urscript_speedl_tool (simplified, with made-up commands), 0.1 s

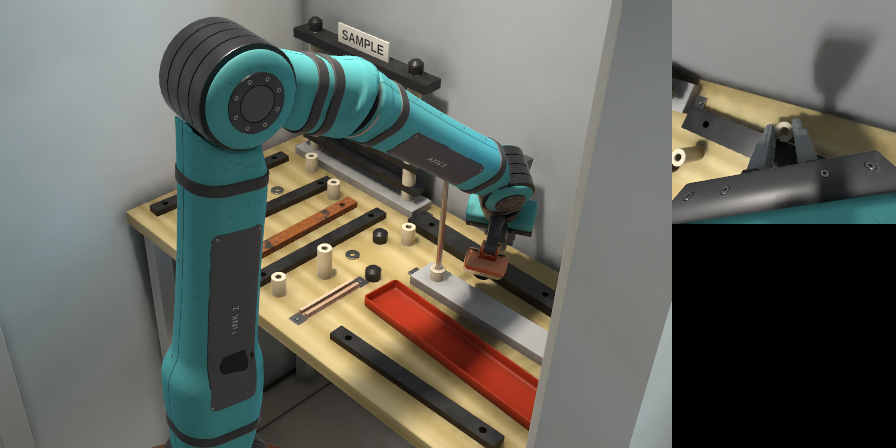R 295 896 1246, 16 85 50, 95 1 -32, 24. Camera 945, 0 57 82, 100 0 0

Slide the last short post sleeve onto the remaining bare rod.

speedl(in_tool([-0.131, 0.042, -0.112, -0.09, 0.05, 0.20]), a=5)
rq_move(254)
